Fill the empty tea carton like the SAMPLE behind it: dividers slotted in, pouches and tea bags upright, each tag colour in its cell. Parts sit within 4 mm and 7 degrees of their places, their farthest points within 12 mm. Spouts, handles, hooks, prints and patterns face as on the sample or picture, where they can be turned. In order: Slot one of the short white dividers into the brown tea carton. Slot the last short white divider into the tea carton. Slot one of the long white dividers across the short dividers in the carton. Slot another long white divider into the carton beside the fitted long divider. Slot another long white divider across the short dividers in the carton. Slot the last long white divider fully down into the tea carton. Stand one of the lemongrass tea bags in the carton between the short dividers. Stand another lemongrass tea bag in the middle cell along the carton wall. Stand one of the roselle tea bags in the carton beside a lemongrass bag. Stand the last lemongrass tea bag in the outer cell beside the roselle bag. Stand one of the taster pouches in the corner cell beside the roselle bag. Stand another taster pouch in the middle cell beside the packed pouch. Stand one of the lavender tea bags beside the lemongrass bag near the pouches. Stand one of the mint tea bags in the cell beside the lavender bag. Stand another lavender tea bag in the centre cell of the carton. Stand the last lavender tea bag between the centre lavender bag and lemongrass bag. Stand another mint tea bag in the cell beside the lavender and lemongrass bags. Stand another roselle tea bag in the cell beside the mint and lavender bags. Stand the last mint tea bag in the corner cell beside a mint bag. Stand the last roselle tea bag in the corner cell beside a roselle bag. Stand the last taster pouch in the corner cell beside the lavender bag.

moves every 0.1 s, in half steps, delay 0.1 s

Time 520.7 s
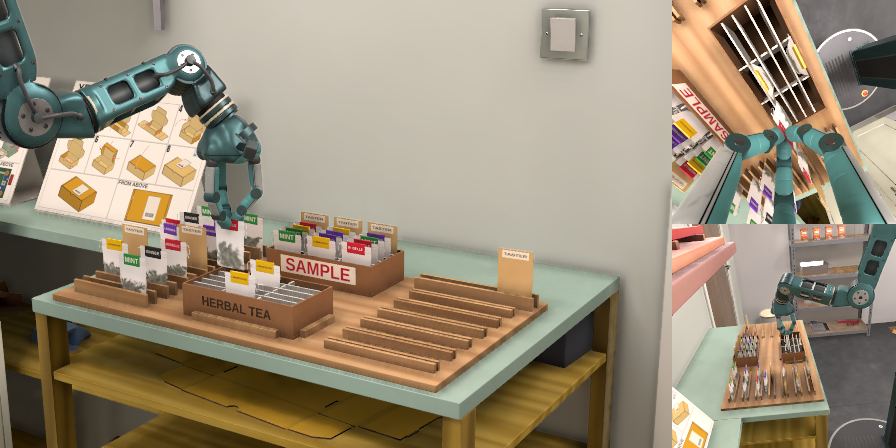C516 R458622674499600494400499506000t500493652i509505652m494504652e390573637

R498516499501504498500
R498524499501504498500
R500530500
R500540500
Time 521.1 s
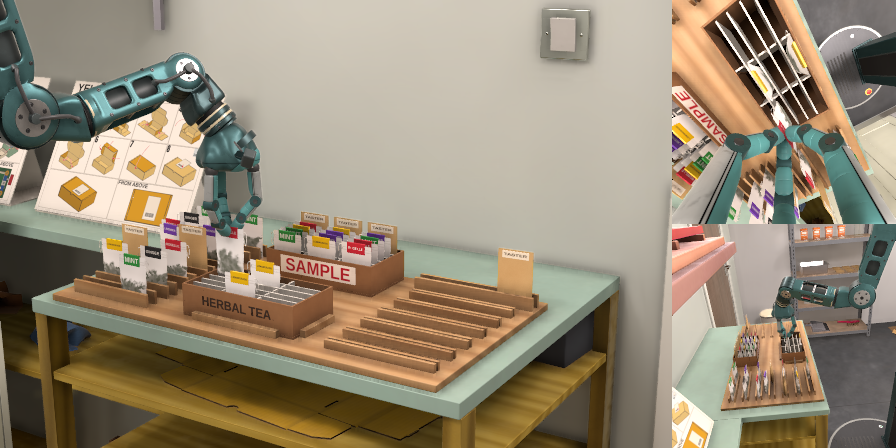C516 R458627674500600495400500508000t500493652i509505652m494504652e390573636

R501544503
R501540503
R501532503t500508496
R500520500t500504497i492495495m506497496
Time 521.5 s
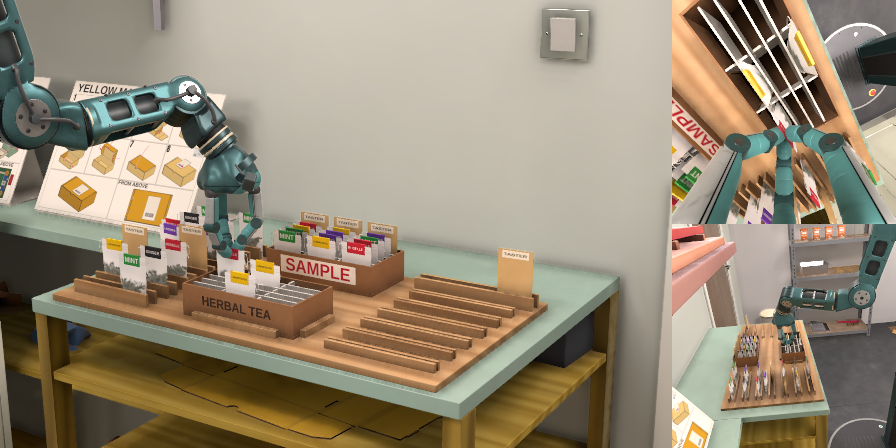C516 R458635674500600495400500508000t500493652i509505652m494504652e390573636

R500510500t500498499i498499498m499500499
Rt500494501i503502500m495503501
Rt500493501i503502500m494504501
Rt500494501i503502500m494504501
